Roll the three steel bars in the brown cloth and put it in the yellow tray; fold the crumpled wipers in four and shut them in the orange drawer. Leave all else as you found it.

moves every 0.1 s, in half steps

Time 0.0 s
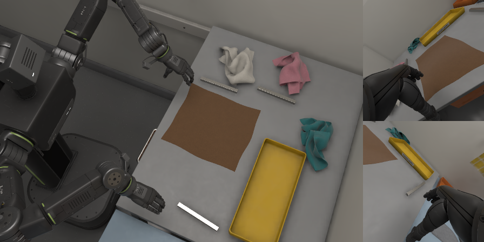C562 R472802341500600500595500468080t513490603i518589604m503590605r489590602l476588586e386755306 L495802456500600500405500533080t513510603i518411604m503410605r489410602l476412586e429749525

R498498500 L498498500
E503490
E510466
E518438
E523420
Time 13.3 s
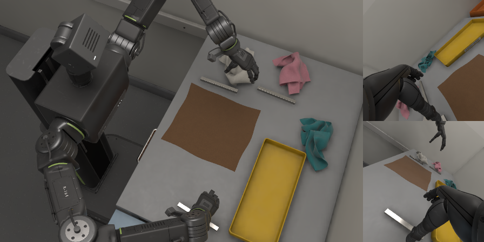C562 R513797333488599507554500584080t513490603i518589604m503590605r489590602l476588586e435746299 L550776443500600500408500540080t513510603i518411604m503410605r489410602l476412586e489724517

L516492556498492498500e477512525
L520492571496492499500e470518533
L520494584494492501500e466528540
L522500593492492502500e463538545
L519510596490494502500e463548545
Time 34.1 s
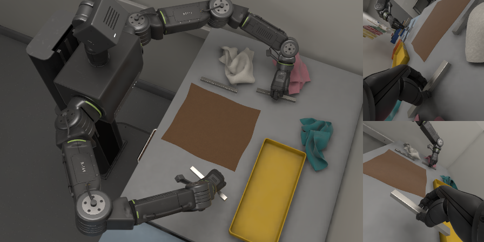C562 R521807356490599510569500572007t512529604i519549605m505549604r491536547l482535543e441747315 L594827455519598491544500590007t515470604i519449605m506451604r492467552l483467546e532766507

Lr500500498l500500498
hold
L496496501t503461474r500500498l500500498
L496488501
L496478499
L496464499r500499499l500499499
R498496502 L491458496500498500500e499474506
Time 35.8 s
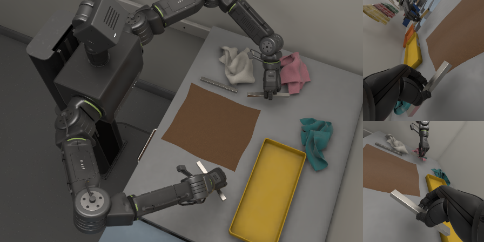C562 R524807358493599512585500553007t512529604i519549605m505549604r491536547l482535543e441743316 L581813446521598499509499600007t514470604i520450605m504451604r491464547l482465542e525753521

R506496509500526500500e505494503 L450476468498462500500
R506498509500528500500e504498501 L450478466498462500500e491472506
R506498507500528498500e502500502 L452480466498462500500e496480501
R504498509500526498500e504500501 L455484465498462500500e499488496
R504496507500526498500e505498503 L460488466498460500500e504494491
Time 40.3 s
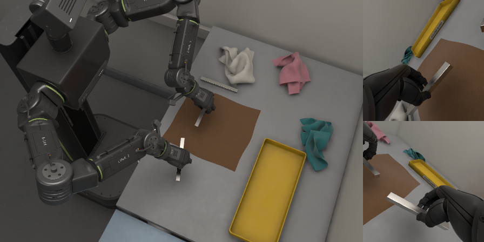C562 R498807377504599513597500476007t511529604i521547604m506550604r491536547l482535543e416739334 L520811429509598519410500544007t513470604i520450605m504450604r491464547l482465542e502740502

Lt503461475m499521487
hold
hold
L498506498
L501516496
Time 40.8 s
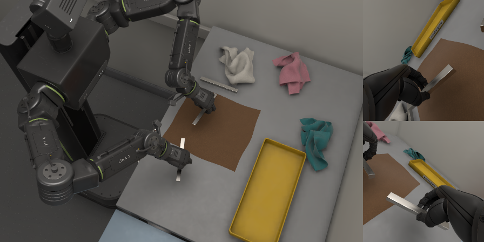C562 R498807377504599513597500476007t511529604i521547604m506550604r491536547l482535543e416739334 L520811429509598519410500544007t510470604i520451604m506450605r491464547l482465542e502740502

L506534490500502500500
Rt511541473 L509546486
L511554483t510462476i496519490m497524485
L511556483498502500500
L506546488t516463477i497516491m497525484
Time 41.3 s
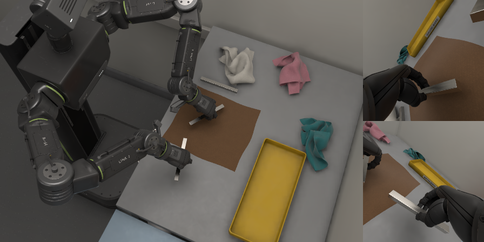C562 R498807377504599513597500476007t513528604i521548605m506549604r491536547l482535543e416739334 L522820426509598519411500545004t503469602i520456603m507448605r491464547l482465542e504745498

L503532495
L500520498t518462476m497525483e502510489
Ri494478488m498481488 L498514500
L498510500t519462475
L498508500
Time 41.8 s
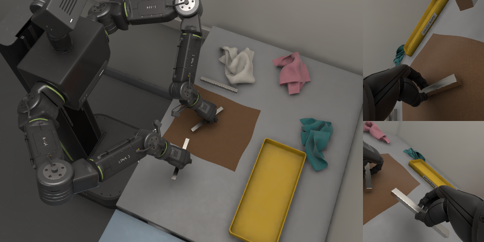C562 R498807377504599513597500476007t515528604i521548605m506548604r491536547l482535543e416739334 L523825425509598518411500545006t505470603i518453604m505449605r491464547l482465542e504748496

L498504502
Rt505541473
Li498522489m499521487
Lm499518488
Lt501460474i498524488m499516489
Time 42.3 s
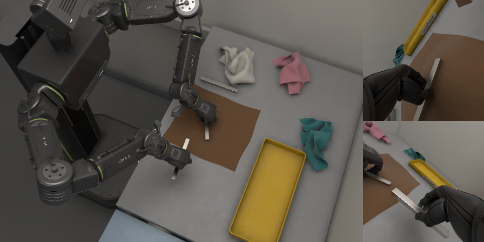C562 R498807377504599513597500476007t514528604i520548605m506548604r491536547l482535543e416739334 L523826425509598518411500545006t520471604i518449605m505455602r491464547l482465542e504749496

hold
Lt495464478i498522489m499512492
L498496500500502500500t492469483i498520491m499509494
L496494501500504500500t491472486i498518492m499508495
L496490501500510498500t490475488i498516493m500507496
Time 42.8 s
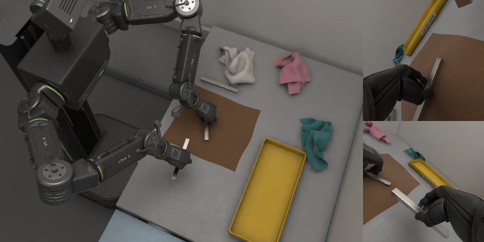C562 R498807377504599513597500476007t514528604i520548605m506548604r491536547l482535543e416739334 L523826425509598518411500546006t519471604i520449605m503454603r491464547l482465542e504749496

L497488503500514498500t493476490
L497488503500518498500t494478491m501509496
L497492503500520500500i498513495m500509496
L497494503500524500500t497477490i498510496
L498496502500524500500t500477490i498508497
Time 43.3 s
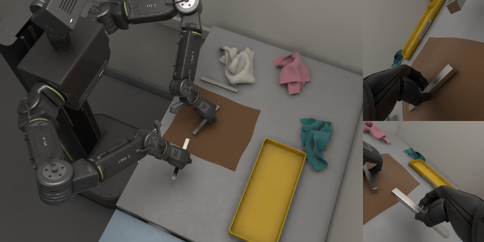C562 R498807377504599513597500476007t514528604i520548605m506548604r491536547l482535543e416739334 L523825425512598517417500556008t511473605i520452604m506451604r491464547l482465542e504748499

L498498502500526500500t501477491
L498498502500524500500
L497502503500522500500t503478492m498510495
Rt505541473 L496504501500518500500e500498508
L496506501500514500500
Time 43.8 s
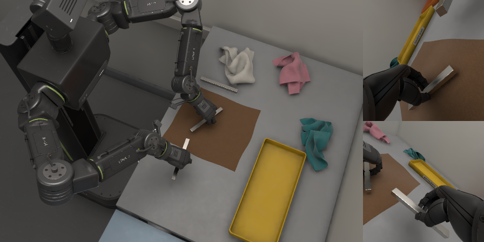C562 R498807377504599513597500476007t514528604i520548605m506548604r491536547l482535543e416739334 L523825426514598515426500567009t511472605i520452604m506450604r491464547l482465542e504748503

L498504500
hold
L498500502498502500500
hold
hold
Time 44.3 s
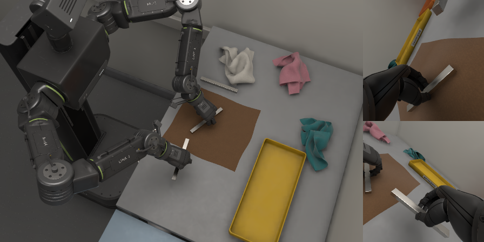C562 R498807377504599513597500476007t514528604i520548605m506548604r491536547l482535543e417739334 L523826425515598515429500571009t511473605i520452604m505451604r491464547l482465542e504748504

hold
L498496500500498500500t503478491
L498492500500494500500
L498490500500488500500
L498488500500484500500
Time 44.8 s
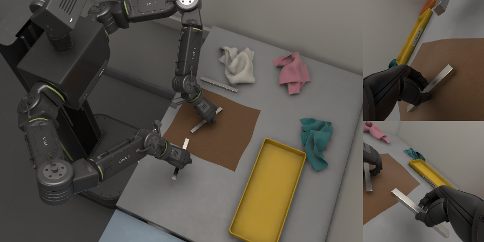C562 R498807377504599513597500476007t514528604i520548605m506548604r491536547l482535543e417739334 L523826426514598514428500569009t512472605i520452604m505451604r491464547l482465542e504748503

Rt504541473m498482489 L498490498500478500500
L498492498500474500500
L500494498502470500500
L498496498502470500500
Ri495479489m498480488 L498496500500470500500e501502467
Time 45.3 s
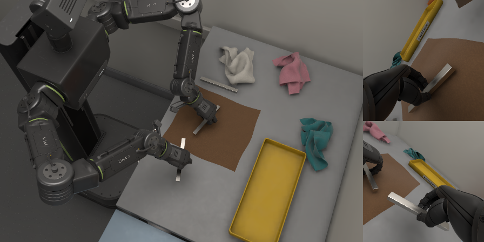C562 R498807377504599513597500476007t510529604i520548604m506550605r491536547l482535543e417739334 L523825425511598517417500556009t512472605i520452604m505451604r491464547l482465542e504748499

L498498498500470500500
Rt511540474m498478486 L498500500500472498500
L498504500500476498500
L498506500500482498500t504478491
L498506500500488500500
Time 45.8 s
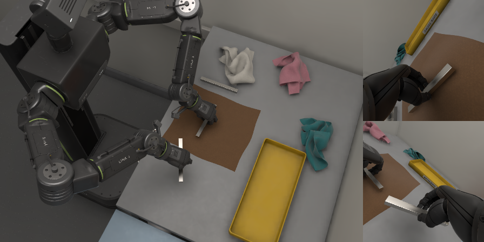C562 R498807377504599513597500476007t508529604i521547604m505550605r491536547l482535543e417739334 L523825425509598519409500541009t512472605i520451604m505451604r491464547l482465542e504749495

hold
hold
Rt513540474 L498498500500498500500
hold
hold
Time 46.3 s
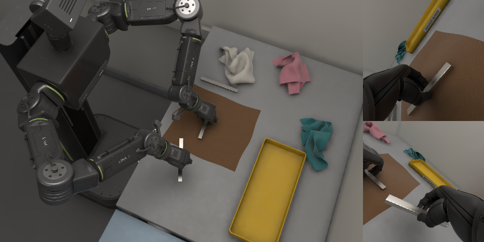C562 R498807377504599513597500476007t510529604i521547605m505550605r491536547l482535543e417739334 L523826425508598519407500537009t514472605i520451605m505451604r491464547l482465542e504749494

hold
L498500502t500489496i499505498m500505498
Lt501500500i500501500m500501500
Lt500501500i500499500m500499500
Lt500501500i500498500m500498500
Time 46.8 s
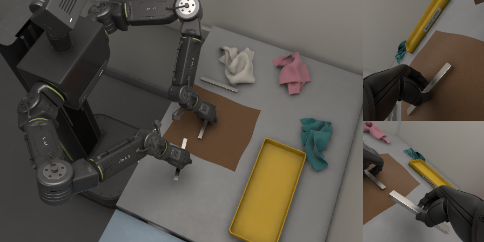C562 R498807377504599513597500476007t513528604i521548605m505549604r491536547l482535543e417739334 L523826425508598519407500537011t514474605i520450605m505450604r491464547l482465542e504750494

Lt500501500i500497500m500497500
Rt508541473i495478488m499480488 Lt500502500i500497500m500497500
Lt499509499i500491500m500491500r500500502l500501503
Lt499510500i500490501m500490501r500501503
Lt499508500r500502506l501502505
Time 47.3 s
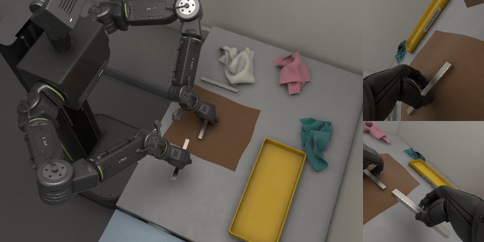C562 R498807377504599513597500476007t514528604i519549605m505548604r491536547l482535543e417739334 L523826425508598519407500537026t513481605i520442605m505442604r491465548l482466544e505750494

Ri496477487m499482489 Lt500503500i500496500r500500504l500501502
Lr500500503
Lm500499500r500500502l500500501
Lr500500502
hold
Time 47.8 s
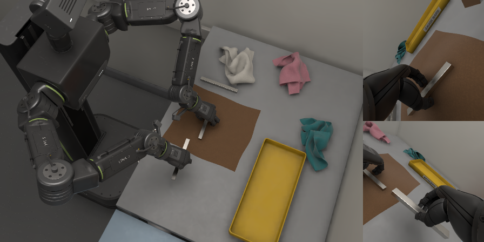C562 R498807377504599513597500476007t515528604i521548605m506548604r491536547l482535543e417739334 L523826425508598519407500537034t513484605i520438605m505437605r492465554l482467548e505750494

Lr500500502l500500501
Ll500500501
Ll500500501
Ll501500501
Ll501500501
Rt505542473
Ll500500501
Rt503537479i495481490m498485491 L498492502
Rt503533483i496483492m499487493 L498484502
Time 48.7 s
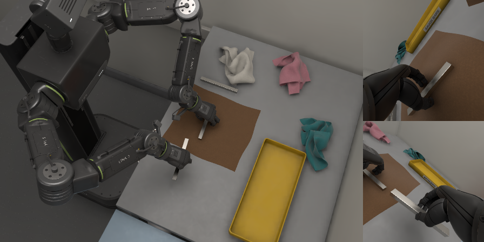C562 R498807377504599513597500476007t513528604i522548605m507548604r491536547l482535543e417739334 L523826425508598519407500537034t513484605i520438605m505437605r492466555l482467550e504750494

R499498504t503530486i496485493m498488494 L499470504
R500498508t504527488i495487494 L500458510e495474513
R502500516t506525489i496489495 L504454520500508500500e494472528
R503500522500502500500t506524490m499488494 L507460531498520502500e492472555
R503502530500504500500m501490495 L512470542497532503500
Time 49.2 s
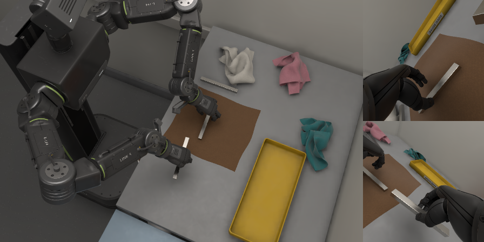C562 R499808379504599514597500475008t513528604i520549605m504549605r491536547l482535543e418739334 L524819428508598518409500542034t513484605i520438605m505437605r492466555l482467550e504745498

R504504536t504523491 L516478552495540505500
R505504542500506500500m500491495 L518482560495544505500
R508504543t503522491i498488495 L516486564495546505500
R508504545500506500500 L517488566495546505500
R506506546 L517488566495546505500
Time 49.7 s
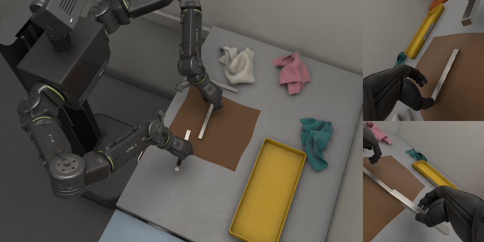C562 R501809387504599513596500472008t513528605i521549605m506549605r491536547l482535543e424740338 L527816439510599513426498567034t513484605i520438605m505437605r492466555l482467550e500745518

R506506546500506500500i497489495 L518488564495546503500e466518596
R506506546t503522492 L518488564495546503500e464522588
R506506546500506500500 L518490564495546503500e465526580
R507506548 L518492562495546505500e465526571
R508508552500506498500 L517494556495548505500e471526554
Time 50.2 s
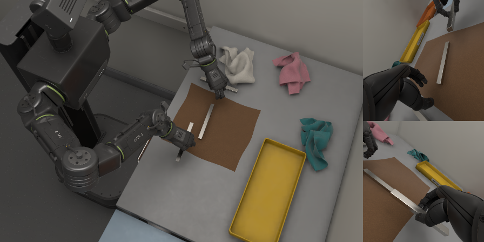C562 R502811395504599513595500469009t513527605i520549605m506549604r491536547l482535543e431740343 L531815450510599507448499585034t513484605i520438605m505437605r492466555l482467550e493748536

R508510556500506498500 L514498544497548505500e480524537
R510514561500506500500 L512498534497548505500
R510516563502506500500e550506548 L509500529499546504500
R511516565502506500500 L508502527499546506500
R511516565502506498500 L506504527499548506500
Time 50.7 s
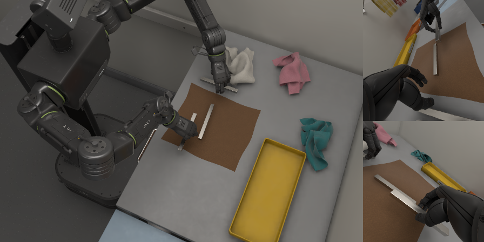C562 R505814408505599513594500465009t513527605i520549605m506549604r491536547l482535543e441741351 L534815458507600503480499598034t513484605i520438605m505437605r492466555l482467550e490753541

R511516565500506498500 L506504527499548506500
R509516566500506500500 L506504525499548506500
R511516565500506500500 L506506525499548504500
R509516566500506500500e543518562 L506506525499548504500
R509516566500506500500e538514561 L506506525499548504500
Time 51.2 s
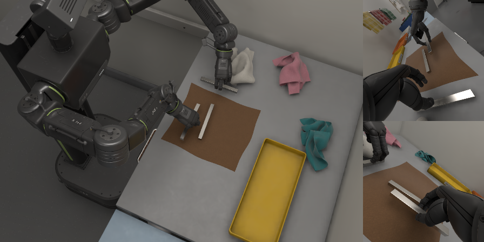C562 R508818421505599513592500461009t513527605i520549605m506549604r491536547l482535543e449745362 L536816463503600500512499599034t513484605i520438605m505437605r492466555l482467550e491757541

R509516566500506498500e537516563 L508504525499548506500
R507514560502506498500e532518558 L505502523499544506500
R507512550 L504502518501536504500
R504506534502504500500 L501500512500526502500
R500502520500502500500 L499500506
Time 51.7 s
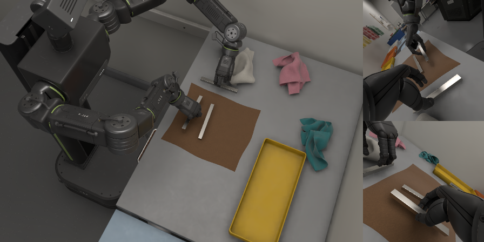C562 R509821431506599513591500457009t513527605i520549605m506549604r491536547l482535543e455747372 L537817467500600499537500593034t513484605i520438605m505437605r492466555l482467550e494759537

hold
hold
hold
R498498498
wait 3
R497498497
hold
hold
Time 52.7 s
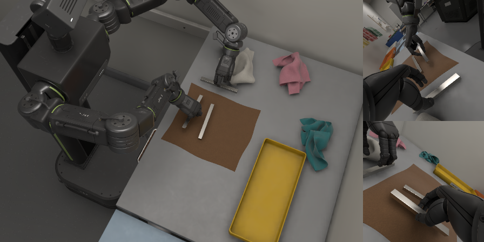C562 R510821432506599512590500457009t513527605i520549605m506549604r491536547l482535543e456748373 L537817467500600500539500592034t513484605i520438605m505437605r492466555l482467550e494759536

Rt502522491i498490496m499492496
hold
hold
R496500499 L495506497
R496504499 L495514497
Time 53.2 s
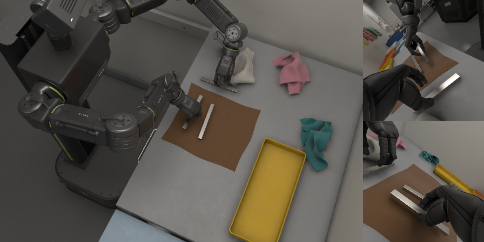C562 R510821432506599512590500457009t512528605i520549605m505549605r491536547l482535543e456748373 L537817467500600500539500592034t513484605i520438605m505437605r492466555l482467550e494759536

R496512499 L495528495500502500500
R496516499 L497536495e507508486
R496518499 L497536495
R496516499 L497530497500502500500
R496512499 L497522497
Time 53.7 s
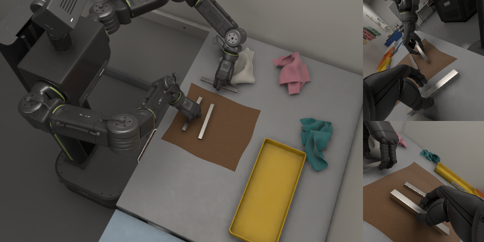C562 R509824432506599512590500457009t512528605i520549605m505549605r491536547l482535543e456750373 L537823467500600500539501592034t513484605i520438605m505437605r492466555l482467550e495761535

R498510498 L496518499
R498508498 L498514498
R498506498 L498510500
L498506500
hold
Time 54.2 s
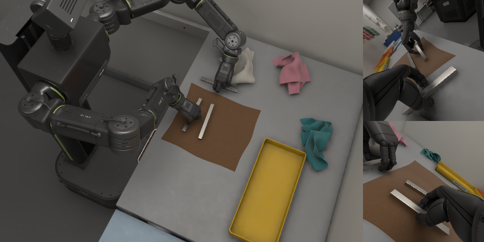C562 R509827432506599512590500457009t512528605i520549605m505549605r491536547l482535543e457752373 L537827467500600500540501592034t513484605i520438605m505437605r492466555l482467550e496762534

hold
hold
R498500498t502517494i499492497m499493497 Lt500497500i500502500m500503500
Rt501506498i500497499m500498499 Lt500495500i500504500m500505500
Rt500499500i500501500m500501500
Rt500499500i500501500 Lt500495500i500504500m500505500
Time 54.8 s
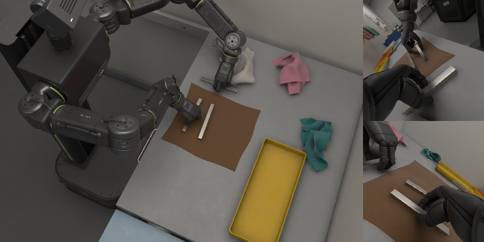C562 R509827432506599512590500457011t512526605i520550605m505550605r491536547l482535543e457752373 L537827467500600500540500592025t513480605i520441605m505442605r492466555l482467550e496762534

Rt500498500i500502500m500502500 Lt500496500i500504500m500505500
Rt500498500i500502500m500502500 Lt500496500i500504500m500505500
Rt500494500i500506500m500506500r500499501l500500501 Lt499496500i500504500m500505500
Rt500491499i500510500m500510500l501498502 Lt499496500i500504500m500505500
Rr500498505l500499504 Lt500495500i500504500m500505500
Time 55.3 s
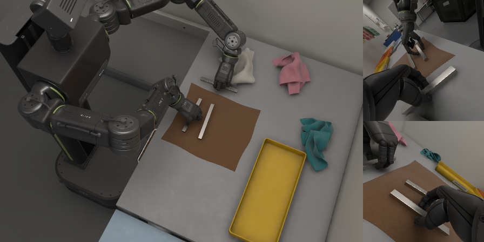C562 R509827432506599512590500457026t512519605i520558605m505558605r491535548l482534544e457752373 L537827467500600500540500592014t513475605i520447605m505449605r492466555l482467550e496762534

Rt501496499r500499504l500499503 Lt500500499i500504500m500505500
Rt501499500 Li500504500m500501500
Rr500500502l500500503 Lt500500499i500504500
Li500505500
Rr500500502 Li500501500m500502499
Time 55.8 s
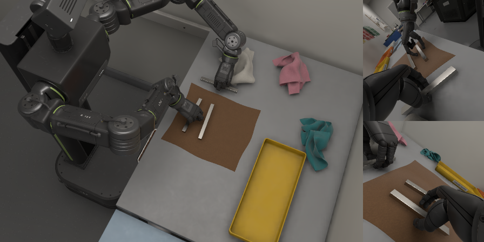C562 R509827432506599512590500457032t513517604i520561605m505562605r491534553l482533548e457752373 L537827467500600500540501592012t513476604i520452606m505450606r492466555l482467550e496762534

Rr500500502 Lt501491498i499503498m500506498r500500499l500500499
Rl501500501 Lt502483495i498507497m499509496r500500497l500500498
Rr500500502 Lt502478492i498510496m499511495l501500498
Ll501499498
Lt502479492i498511496m499511495r500500498l501499498
Lr500500498
Lr500500498l500500498
Lr500500498l500500498
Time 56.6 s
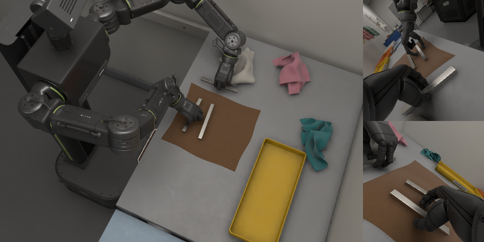C562 R509827432506599512590500457032t513517604i520561605m505562605r491534555l482533550e457752373 L537827467500600500540501592009t512474604i519452605m505452605r492466551l482466546e496762534

L498498498
L498496498r500500498l500500498
R498490498 L498490498
R496482499 L498484498
R496470499 L496472499r500499498l500499499
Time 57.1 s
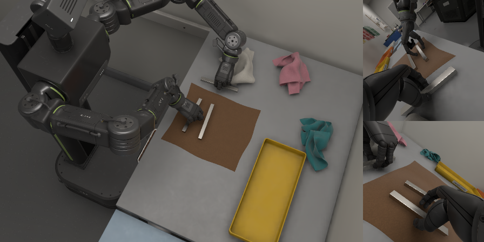C562 R509826432506599512590500457032t513517604i520561605m505562605r491534555l482533550e456751373 L537826467500600500540501592009t512474604i519452605m504452605r492466549l482466544e496762534

R495462497e496476499 L495462497
R492458492e492472492 L492458492500496500500
R490462484e489470486 L491462486500490500500
R486468476498498500500 L488470484500482500500
R485474471 L490478484500472500500
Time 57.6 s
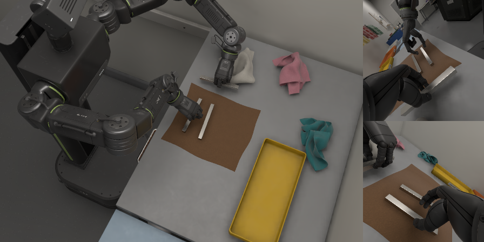C562 R508819429506599512591500458032t513517604i520561605m505562605r491534555l482533550e455746371 L536820465500600500534500594009t512474604i519452605m504452605r492465547l482465543e495759535

R482480467496498501500 L488484484500466500500
R481482461497498503500 L488488484500462500500
R479484460 L488490482500462500500
R478484456497496503500 L487490480500462500500
R478486456 L485488479500462500500e492484510
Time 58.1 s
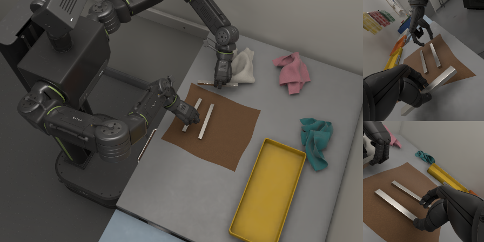C562 R505815422505599510591500459032t513517604i520561605m505562605r491534555l482533550e451743364 L534818462500600500510500599009t512474604i519452605m504452605r492465547l482465543e492758539

R478486456496496501500 L485490477500462500500e494484508
R478486458 L485490477500460498500e494484508
R478486458496498501500 L485492479500460498500e495484505
R478486458497498503500 L485492479498462498500e497484503
R478486456497496503500 L485492477498462500500e499478496
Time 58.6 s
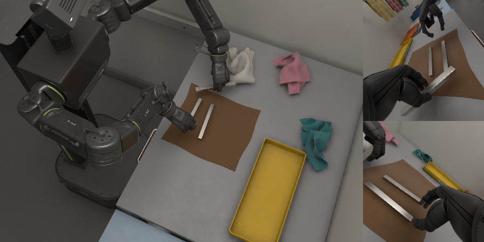C562 R501813414504600508592500461032t513517604i520561605m505562605r491534555l482533550e445740357 L532817458500600500483500599009t512474604i519452605m504452605r492465547l482465543e491754541

R478488456 L485494477498462500500e501478494
R478488456496496501500 L484494475500462500500e503486493
R479492462 L481494471500462500500t501479492r500499500e506494490
R482494467496498501500 L478496466500462500500
R484496473496498501500 L477500460500460500500
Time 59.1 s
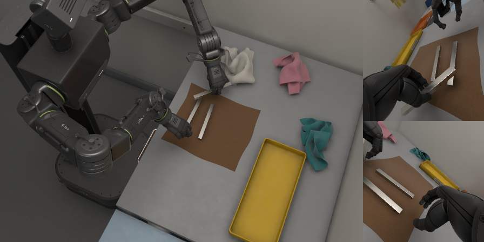C562 R497811406503600506593500463032t513517604i520561605m505562605r491534555l482533550e440738351 L529817452500600500459500591009t512474604i519452605m504452605r492464547l482465543e491752540

R486496474496498501500 L476500456500460500500
R486496474496498501500 L475502454500460500500
R484498475497496503500 L473502453500462500500
R484498475e480492484 L473502453500462498500
R484498475 L473502455500462498500
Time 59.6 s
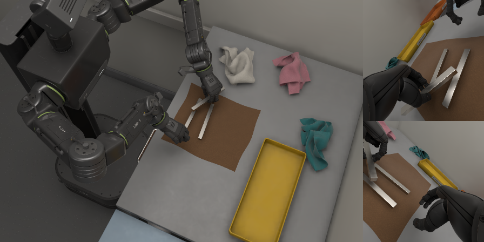C562 R495811401501600504594500465032t513517604i520561605m505562605r491534555l482533550e436737348 L525818444500600501437499577009t512474604i519452605m504452605r492464547l482465543e495751533

R484498475496498501500 L473502455498460498500
R484498475496498501500 L475502454498460500500
R484498475496498501500 L475502454498460500500
R484500475496498501500 L475502454500460500500e526496433
R484500475496498501500 L475504454500462500500
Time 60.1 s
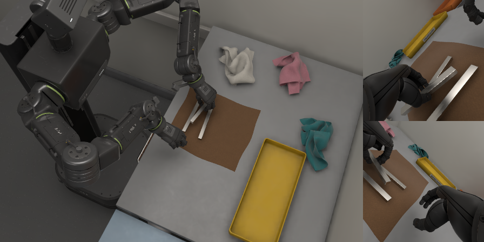C562 R492811396501600502594500466032t513517604i520561605m505562605r491534555l482533550e432737345 L520819435500600500418500558009t512474604i519452605m504452605r492464547l482465543e500752523

R484500475496496501500 L476502456500462498500
R487498478 L477502462500468498500e518496432
R490498484 L481500469500474498500e513492440
R494498491 L487500480500484500500e507490459
hold
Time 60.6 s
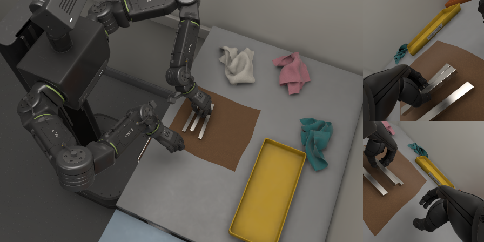C562 R490811392501600500595500468032t513517604i520561605m505562605r491534555l482533550e429736342 L517820429500600500409500541009t512474604i519452605m504452605r492464547l482465543e503750511

hold
hold
R496498501
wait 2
L496502501
L496508501
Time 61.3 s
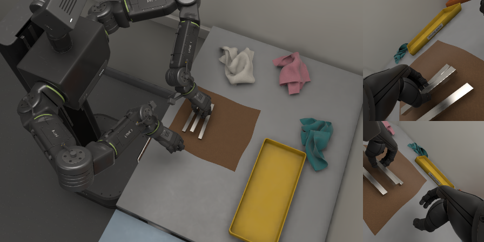C562 R490811392500600500595500468032t513517604i520561605m505562605r491534555l482533550e429737342 L517820428500600500409500541009t512474604i519452605m504452605r492464547l482465543e503750510

L496518501500502500500
L496524501500504500500
L496524501
L496520501
L498516500
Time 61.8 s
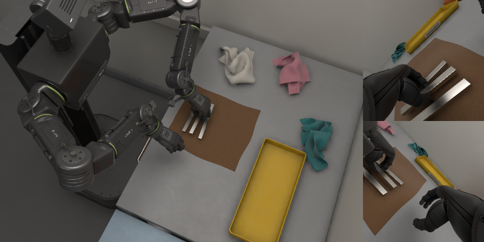C562 R490811392500600500595500468032t513517604i520561605m505562605r491534555l482533550e429737342 L516824428500600500409500542009t512474604i519452605m504452605r492464547l482465543e504753509

L498512500
L498510500
L498506502
L498506502
R500500500
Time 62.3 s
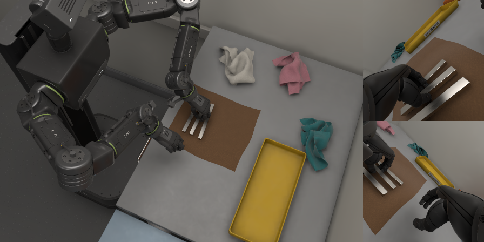C562 R490811392501600500595500468032t513517604i520561605m505562605r491534555l482533550e429737342 L516826428500600500409501542008t512474604i519453605m504453605r492464547l482465543e504754509

hold
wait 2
L498506500t500489497i499505498m500505498
Lt500499500i500501500m500499500
Lt500501500i500499500
Lt500501500i500498500m500498500
